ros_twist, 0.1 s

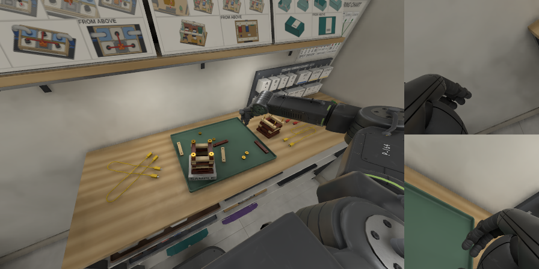R 537 -474 113, 0 0 -100, 92 -39 0, 21, tips 12 23 104, 20 56 105, 6 56 105, -8 33 56, -18 33 50. L 401 519 204, 0 0 -100, -97 -26 0, 81, tips 13 10 103, 18 -89 104, 3 -90 105, -11 -90 102, -24 -88 86. Base. Head -25 44. Camera 127 -35 562, 65 -30 -69, -42 -91 0

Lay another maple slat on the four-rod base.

right_twist: {linear: {x: -0.018, y: 0.092, z: -0.027}, angular: {x: 0.01, y: -0.01, z: 0.69}}
right_gripper: {position: 0.021}
right_thumb: {thumb_x: 0.000, thumb_y: 0.000, thumb_z: 0.000}
right_index: {index_x: 0.000, index_y: 0.000, index_z: 0.000}
right_middle: {middle_x: 0.000, middle_y: 0.000, middle_z: 0.000}
right_ring: {ring_x: 0.000, ring_y: 0.000, ring_z: 0.000}
right_little: {little_x: 0.000, little_y: 0.000, little_z: 0.000}
left_twist: {linear: {x: 0.000, y: 0.000, z: 0.000}, angular: {x: 0.00, y: 0.00, z: 0.00}}
left_gripper: {position: 0.081}
left_thumb: {thumb_x: 0.000, thumb_y: 0.000, thumb_z: 0.000}
left_index: {index_x: 0.000, index_y: 0.000, index_z: 0.000}
left_middle: {middle_x: 0.000, middle_y: 0.000, middle_z: 0.000}
left_ring: {ring_x: 0.000, ring_y: 0.000, ring_z: 0.000}
left_little: {little_x: 0.000, little_y: 0.000, little_z: 0.000}
cmd_vel: {linear: {x: 0.000, y: 0.000}, angular: {z: 0.00}}
head: {pan: 0.00, tilt: 0.00}
